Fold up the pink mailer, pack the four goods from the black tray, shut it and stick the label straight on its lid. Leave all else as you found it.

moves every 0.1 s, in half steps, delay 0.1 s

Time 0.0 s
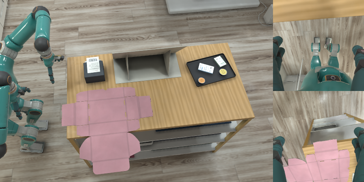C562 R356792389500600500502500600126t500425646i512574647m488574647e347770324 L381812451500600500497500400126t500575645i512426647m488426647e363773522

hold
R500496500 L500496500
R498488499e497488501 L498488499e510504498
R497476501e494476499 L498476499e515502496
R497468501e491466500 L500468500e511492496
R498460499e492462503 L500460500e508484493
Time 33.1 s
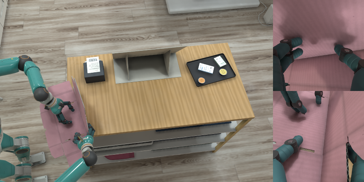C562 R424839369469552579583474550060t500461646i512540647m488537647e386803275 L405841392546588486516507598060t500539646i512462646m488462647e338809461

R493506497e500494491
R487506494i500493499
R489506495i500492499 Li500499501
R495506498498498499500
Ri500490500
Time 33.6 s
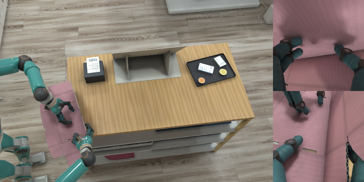C562 R423839369469552579583473550061t500461646i512541646m488538647e385802273 L405841392546588486516507598060t500539645i512462646m488462647e338809461

hold
Lt500497500i500504500m500504500
R497506501i500489499 Lt500488500i500512500m500512500
R497510503 Lm500512500
R497514503i500488499 Lt500488500m500512500
R497520503 Lt500487500i500512500m500512500
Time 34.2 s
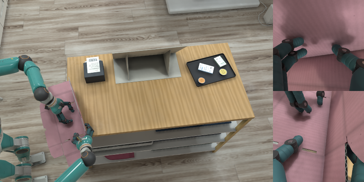C562 R423839369469553579582473550060t500461646i512539646m488538647e386802273 L405841392546588485516508598047t500533646i512466647m488472647e338809461

R497522503 Lt500487500i500513500m500512500
R496522500i500489499 L498514504t500487500m500511500
Ri500489499 L496492505488498501500t500494500i500513500m500506500
Rt500499500 L489466506476498500500t500494500i500514499m500504500
R498520499t500498500 L463452503460498497500t500498499i500510499m500501499
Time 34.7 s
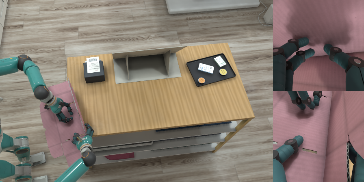C562 R423840369468552579582474550059t500462645i512539647m488538647e385803274 L404839391545587479515516598020t500518646i512477647m488486647e337809462

Ri500489499 L429460501447498496500t500489496i500505497m500508497e402536553
L400482499441498495500t500498500i500504500m500501500e362552554
L384500499441498495500t500497499i500503499m500502499e332550548
R496520498t500498501 L378506498441498495500t500494497i500507498m500505498e314536535
L376508497443498496500t500501501i500500501m500498501e309508531
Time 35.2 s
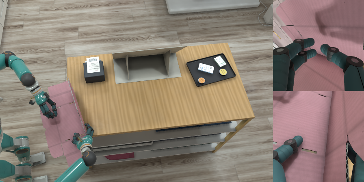C562 R423840370468552579583474550059t500461645i512538646m488538647e386803274 L381832391549565441515560579008t500512644i512485646m488489646e308818475

Ri500490499 L379508496443498496500t500498500i500502500m500501500e314482520
L384508494443498496500t500505503i500499502m500495502e328466508
Rt500498501 L415532499453498497500e370474492
L452568505470498500500e415510469
L484580506483498499500e452536455
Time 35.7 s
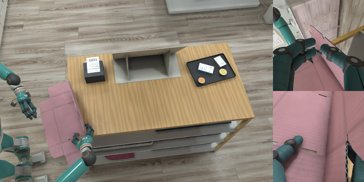C562 R423840369468552579582474550059t500462645i512538646m488538647e386803274 L353837391552530420516589544009t500513645i512487647m488488646e262815479

Ri500491499 L503570503t500501500
Rt500497501 L515544505498502499500
L522520510
R496520498499504497500 L522504514502504501500
R497520497499508497500 L518502519502506501500
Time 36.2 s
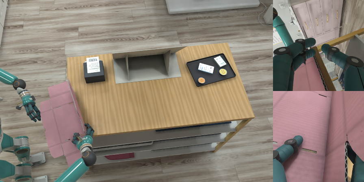C562 R423840369468552579583474550059t500461646i512537647m488538647e386803274 L356850393552525418516591538010t500514646i512487647m488487646e257823471

R497520497499510497500 L514500522499508502500
R497520497499510497500 L513500521500510500500
R497520497499508497500 L513504501501506498500m500501500
Ri500492499 L509512475502498495500
L508518453506492492500
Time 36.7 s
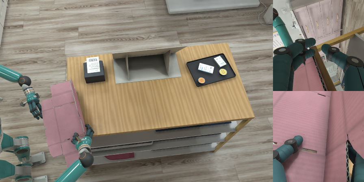C562 R423840369474552581586474544059t500461646i512537647m488538647e384804270 L359850395547526415520590538010t500514646i512487647m488487647e262824472

Rt500496500 L509520441507488490500
L518520436508486488500
L527524429508486488500
Rt500496501 L536526424508486486500
L541526422509484484500
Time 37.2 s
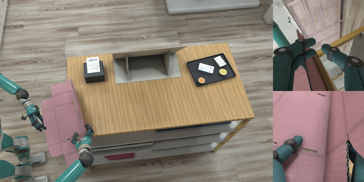C562 R423840369474552581586474544059t500461645i512538647m488538647e384804270 L365856378559525423524585546010t500514646i512487647m488487647e265833464

L540524430508484486500
L532522442508488488500
Ri500493499 L520514465505492494500
L508506486
hold
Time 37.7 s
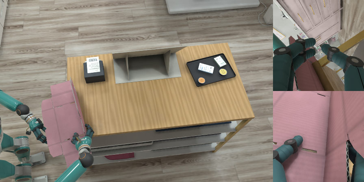C562 R423840369474552581586474544059t500461645i512538647m488538647e384804270 L373861363569522431527580553010t500514646i512487647m488487647e267846441

hold
hold
L512498497500498500500
L525490494500496500500e506514463
L520464494499496508500
Rt500495501 L509438500497494521500
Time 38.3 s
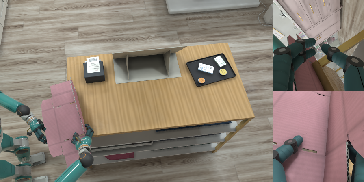C562 R423840369474552581586474544059t500461645i512538647m488538647e384804270 L375860363570522432527580554010t500514646i512487647m488487647e267847436

L509424504496492524500
L519424506495492526500m500499500
L530432507489488534500
L533442508483482543500m500496501e570510431
Ri500493499 L535454509481478548500m500495501e578504430
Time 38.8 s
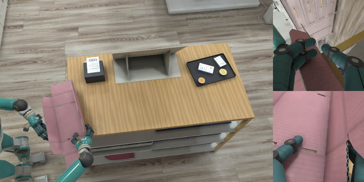C562 R423840369474552581586474544060t500461646i512538647m488538647e384804270 L379843363568535435503586550009t500514646i512487647m488490646e272851420

L537466510479476547500m500494501e581498437
L539476511477474547500e574494443
L539486511475472546500m500494502e567490449
L539492511478472540500m500493502e561490477
L531498509482476531500e545494496
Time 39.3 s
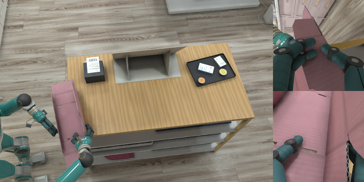C562 R423840369474552581586474544059t500461646i512538647m488538647e384804270 L388836366562551440456586527009t500514646i512487647m488490645e291850403

Rt500494500 L505502502500498500500m500492503
L478504495519522467500
L460514491531534446500
L456524487531536440500
L456536485529532441500e408498573
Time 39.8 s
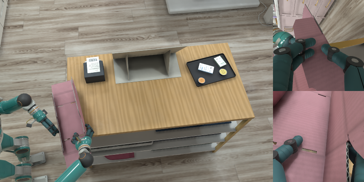C562 R423840369474552581586474544060t500461645i512538646m488538647e384804270 L386836366564548440466588534012t500514646i512487647m488484647e288852411

L462542487524526447500m500499500e418492566
L475530493513516466500m500503499e450492543
Lm500504499e481496518
Lm500504499
Lm500503499
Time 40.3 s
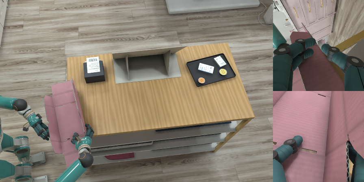C562 R423840369474552581586474544060t500461645i512538646m488538647e384804270 L378843363568534435507585552012t500514646i512487647m488484647e272850425

Ri500494500
hold
L497500516503500499500
L489500545507502499500
Rt500495501 L480500574510506498500
L473502595512508499500e476470599
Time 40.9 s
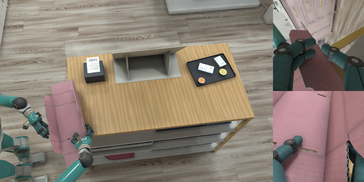C562 R423840369474552582586474544060t500461645i512538647m488538647e384804270 L377843368568535435508584554010t500514646i512487647m488487647e271849429

L471502605514508498500e467458603
L468500611514508498500e462444606
L469500613514508498500e457432601
L469502613514508498500e455426591
L470502607514508498500e456426574
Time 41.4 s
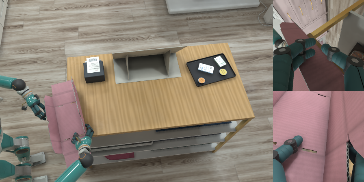C562 R423840369474552581586474544060t500461645i512538647m488538647e384804270 L369843396564542436514576563010t500514646i512487647m488487647e262836457

L473500600514506498500e459432556
L488496576510504498500
Rt500495501 L509494543
Ri500493499 L532484525504506500500
L550472520508514501500
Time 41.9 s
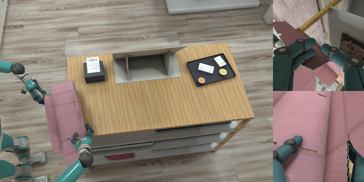C562 R423840369474552581586474544060t500461645i512538647m488538647e384804270 L364843419562547437519569570010t500514646i512487647m488487647e255822471

L562464508511518505500
L568460489513520506500
L562468469514520504500
L550480452514520504500
Ri500494499 L535490446515522505500
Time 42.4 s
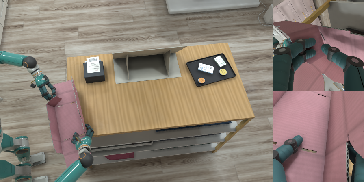C562 R423840369474552581586474544060t500461646i512538647m488538647e384804270 L380834418549555433529562573010t500514646i512487647m488488646e281818480

L521498448517526506500m500499501
L511504455519530506500
L503508460523536508500
L498504484511518505500
L498496523486480496500i500498501
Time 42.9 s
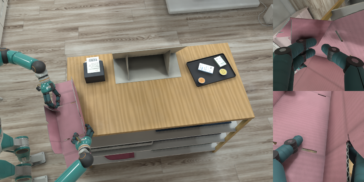C562 R423840369474552581586474544060t500461646i512538647m488538647e384804270 L384834404528569434545551573010t500514646i512488646m488487647e305814479

L489496554473458492500
Rt500496500 L475502570475460491500
L484498574481470503500i500498500
L505486577484480521500i500500499
Ri500493499 L540480577484486535500
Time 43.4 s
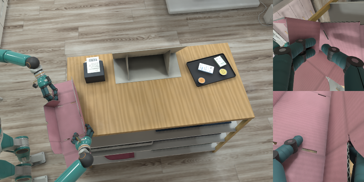C562 R423840369474552581586474544060t500461645i512539646m488538647e384804270 L381833418547557433528563573010t500514646i512487647m488487647e285816481

L574482575484488541500i500501500
L594486568482488545500
L600488565482488545500
L602498552487488540500
Rt500496501 L601512534490490533500
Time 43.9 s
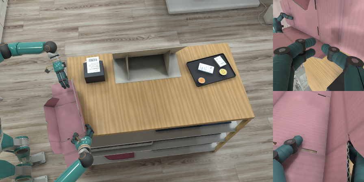C562 R423840369474552581586474544060t500461645i512538646m488538647e384804270 L400828437532561428493578562010t500514646i512487647m488487647e308808482

L581532505493492521500
Ri500493500 L542556470498494510500
L507560459
R497520497 L488534473
L471510487
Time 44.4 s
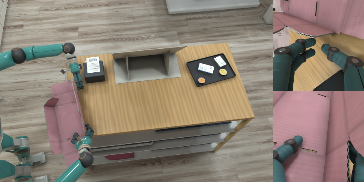C562 R423840369474552581586475544060t500461645i512538647m488538647e384804270 L416837436525561425476579557010t500514646i512487647m488487647e327807472

Ri500492499 L449500486500498500500
L438498472500496500500
L445498451500494500500
Ri500494499 L463500435500490500500i500499500
L484500427500484500500
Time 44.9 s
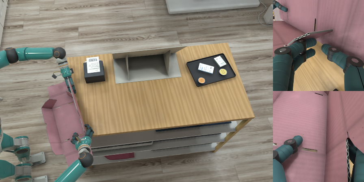C562 R422840369474552581586475544059t500461645i512537647m488538647e384804270 L403838429528562427474578556010t500514646i512488646m488487647e313812477

Ri500495499 L500500432502476501500
L511502446502470501500i500497501
Ri500496499 L520502456500464500500i500499500
Rt500497501 L527502464500458500500m500496501
L528502471500456500500m500495501
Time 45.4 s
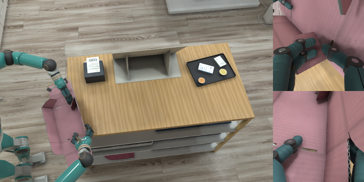C562 R423840369474552581586475544060t500461645i512537646m488538647e384804270 L403838413544563436461578549009t500514646i512487647m488490646e309816476

L525500478502460501500m500495501
L521500487502472501500
Ri500494500 L512500497501486498500m500495502
Ri500493500 Lm500494502
hold
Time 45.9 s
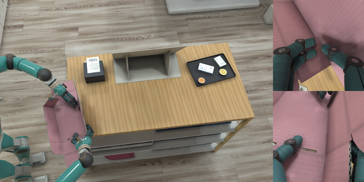C562 R423840369474552581587475544061t500461646i512539646m488538647e384804270 L409838408561563452448577536009t500514646i512487646m488489645e310821472

Rt500498500i500492500 Lm500493502
L494502508499512502500t500508500i500492500m500485502
L477502522498538504500t500516500i500484500m500476501
Ri500492500 L464500536496558505500t500523500i500478500m500470499
Ri500492500 L467498553495558502500t500526500i500474501m500465497
